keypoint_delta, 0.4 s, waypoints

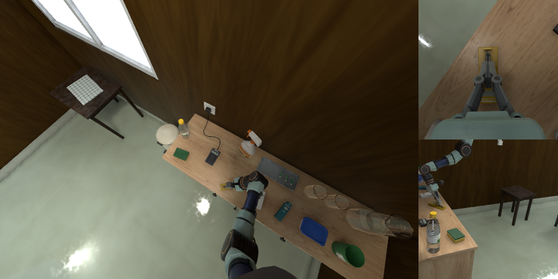R 121 903 44, -49 87 -7, -14 -1 99, 0. Base. Camera 1746, 0 93 36, 100 0 0

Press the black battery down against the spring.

R495510495 B500500500
